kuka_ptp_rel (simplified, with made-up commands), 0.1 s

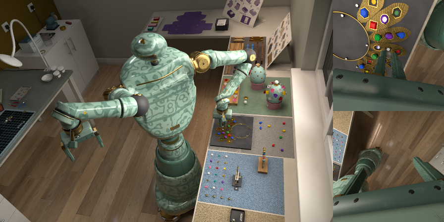R joints 118 -14 68 91 -1 154 27, 362 -448 585, 0 0 -100, 0 -100 0, 110. L joints 22 79 -90 135 41 -68 55, 130 321 59, -1 0 -100, -66 -75 1, 14. Torso joints 407. Base. Camera 1184 -343 1397, -70 21 -68, 43 89 -16

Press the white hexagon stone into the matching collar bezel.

R: PTP_REL {A1 0.02, A2 0.01, A3 -0.01, A4 0.06, A5 0.01, A6 -0.04, A7 -0.04}
L: PTP_REL {A1 -0.48, A2 -0.79, A3 -0.16, A4 -1.02, A5 -1.06, A6 0.32, A7 0.43}
L: GRIP(0.1)
